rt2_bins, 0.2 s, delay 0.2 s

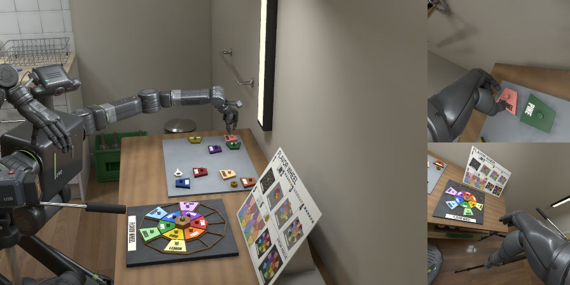R 266 -272 394, -1 0 -100, 100 0 -1, 96, tips 15 -12 123, 21 106 124, 4 106 125, -13 107 122, -28 104 102. L 568 682 67, 0 -1 -100, -27 -96 1, 16, tips 15 -25 124, 15 -69 125, 7 -44 74, -10 -40 66, -22 -39 60. Base. Camera 1082 -1360 997, -26 87 -43, 96 28 -1

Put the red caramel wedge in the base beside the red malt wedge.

0 128 128 128 128 128 128 0 128 128 128 128 128 128 128 128 128 128 128 128 128 128 128 128 128 128 128 128 128 211 128 128 128 128 128 128 128 128 128 128 128 128 128 128 128 128 128 128
